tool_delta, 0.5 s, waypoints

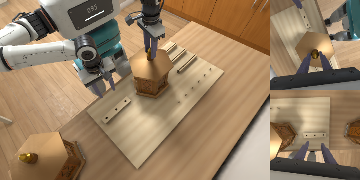R -177 569 344, 0 100 0, -83 0 -56, 54. L 29 515 514, 0 100 0, -51 0 86, 39. Base. Camera 781, -7 85 52, 100 8 0

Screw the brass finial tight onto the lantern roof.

R500500500 L500501500500500534484 B500500500
